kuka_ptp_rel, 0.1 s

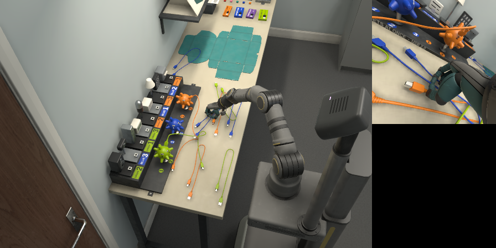R joints 63 56 15 80 41 26 -69, 466 -373 -3, 6 16 -98, 94 -33 0, 0, tips 15 31 90, 17 42 92, 5 36 60. Torso joints 576. Base. Camera 137 869 1491, 23 -60 -77, -96 -28 -7

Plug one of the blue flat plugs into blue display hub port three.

PTP_REL {A1 -0.22, A2 -0.15, A3 -0.49, A4 -0.72, A5 -0.29, A6 0.83, A7 0.63}
SET_middle({middle_x 0.0, middle_y 0.1, middle_z -1.9})
